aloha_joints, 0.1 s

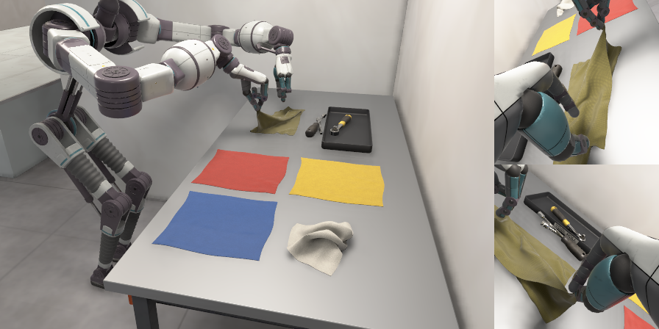R joints 108 42 -81 119 42 -77 68, 728 -39 967, 13 3 -99, 97 18 13, 0, tips 12 56 149, 27 61 153, 9 56 79. L joints 100 52 -67 94 96 -64 -28, 778 203 942, 1 -1 -100, -42 91 -1, 20, tips 21 -30 153, 22 -86 155, 8 -55 93. Torso joints 403. Base. Camera 1040 -1446 1435, -22 87 -44, 97 24 0
[1.752, 0.909, -1.177, 1.649, 1.670, -1.118, -0.497, 0.16, 0.021, -0.030, 0.153, 0.022, -0.086, 0.155, 0.008, -0.055, 0.093, 1.889, 0.734, -1.405, 2.082, 0.742, -1.350, 1.193, 0.00, 0.012, 0.056, 0.149, 0.027, 0.061, 0.153, 0.009, 0.056, 0.079, 0.403, 0.000, 0.000, 0.000]

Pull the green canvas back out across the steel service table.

[1.746, 0.884, -1.171, 1.614, 1.729, -1.169, -0.646, 0.16, 0.021, -0.030, 0.153, 0.022, -0.086, 0.155, 0.008, -0.055, 0.093, 1.889, 0.734, -1.405, 2.083, 0.742, -1.351, 1.193, 0.00, 0.025, 0.081, 0.138, 0.031, 0.035, 0.138, 0.009, 0.056, 0.079, 0.403, 0.000, 0.000, 0.000]
